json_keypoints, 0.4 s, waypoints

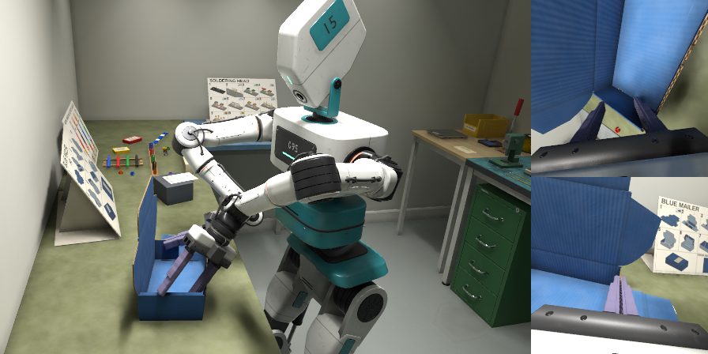R 458 -136 876, 89 -31 -33, -32 -95 2, 2. L 523 120 885, 64 5 -76, -76 0 -64, 67. Base. Camera 819 1014 1564, -47 -80 -36, -87 48 6
{"right": {"points": [350.6, -99.1, 915.2, 461.4, -125.3, 875.9, 454.3, -146.5, 876.3]}, "left": {"points": [446.2, 113.6, 976.5, 490.2, 119.4, 856.8, 556.8, 119.6, 912.9]}, "base": [0.0, 0.0, 0.000]}

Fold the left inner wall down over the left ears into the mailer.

{"right": {"points": [352.9, -102.0, 908.4, 461.2, -132.7, 865.6, 454.5, -151.5, 866.6]}, "left": {"points": [447.0, 120.8, 975.7, 488.4, 122.7, 855.0, 555.8, 114.2, 909.3]}, "base": [-0.1, 0.1, 0.000]}
